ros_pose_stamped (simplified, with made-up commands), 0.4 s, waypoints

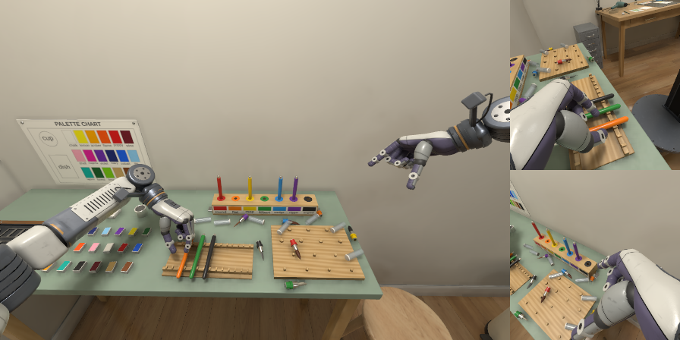R 587 -330 261, -26 56 -79, 95 31 -9, 72, tips 15 -12 123, 15 106 124, 6 44 74, -10 40 66, -21 39 60. L 511 210 59, -50 -10 -86, 3 99 -13, 11, tips 15 -29 125, 15 -65 126, 7 -43 74, -10 -40 66, -21 -39 60. Base. Camera 139 1 558, 84 1 -55, 1 -100 0
right_pose: {position: {x: 0.5873, y: -0.3303, z: 0.2607}, orientation: {x: -0.567, y: -0.757, z: -0.157, w: 0.286}}
right_gripper: {position: 0.0720}
right_thumb: {thumb_x: 0.0151, thumb_y: -0.0123, thumb_z: 0.1230}
right_index: {index_x: 0.0154, index_y: 0.1055, index_z: 0.1238}
right_middle: {middle_x: 0.0061, middle_y: 0.0438, middle_z: 0.0741}
right_ring: {ring_x: -0.0097, ring_y: 0.0399, ring_z: 0.0662}
right_little: {little_x: -0.0214, little_y: 0.0391, little_z: 0.0599}
left_pose: {position: {x: 0.5115, y: 0.2104, z: 0.0589}, orientation: {x: -0.032, y: -0.964, z: 0.061, w: 0.258}}
left_gripper: {position: 0.0107}
left_thumb: {thumb_x: 0.0149, thumb_y: -0.0285, thumb_z: 0.1246}
left_index: {index_x: 0.0153, index_y: -0.0651, index_z: 0.1256}
left_middle: {middle_x: 0.0067, middle_y: -0.0434, middle_z: 0.0740}
left_ring: {ring_x: -0.0101, ring_y: -0.0399, ring_z: 0.0660}
left_little: {little_x: -0.0211, little_y: -0.0388, little_z: 0.0597}
base: {forward: 0.0000, left: 0.0000, turn_left: 0.000}

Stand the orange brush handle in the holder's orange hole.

right_pose: {position: {x: 0.5874, y: -0.3302, z: 0.2605}, orientation: {x: -0.567, y: -0.756, z: -0.156, w: 0.286}}
right_gripper: {position: 0.0719}
right_thumb: {thumb_x: 0.0149, thumb_y: -0.0120, thumb_z: 0.1231}
right_index: {index_x: 0.0154, index_y: 0.1057, index_z: 0.1241}
right_middle: {middle_x: 0.0060, middle_y: 0.0434, middle_z: 0.0747}
right_ring: {ring_x: -0.0098, ring_y: 0.0399, ring_z: 0.0661}
right_little: {little_x: -0.0213, little_y: 0.0391, little_z: 0.0599}
left_pose: {position: {x: 0.5123, y: 0.2058, z: 0.0324}, orientation: {x: -0.036, y: -0.962, z: 0.061, w: 0.263}}
left_gripper: {position: 0.0100}
left_thumb: {thumb_x: 0.0148, thumb_y: -0.0287, thumb_z: 0.1246}
left_index: {index_x: 0.0147, index_y: -0.0654, index_z: 0.1256}
left_middle: {middle_x: 0.0066, middle_y: -0.0431, middle_z: 0.0738}
left_ring: {ring_x: -0.0102, ring_y: -0.0399, ring_z: 0.0659}
left_little: {little_x: -0.0207, little_y: -0.0387, little_z: 0.0598}
base: {forward: -0.0002, left: 0.0000, turn_left: 0.000}
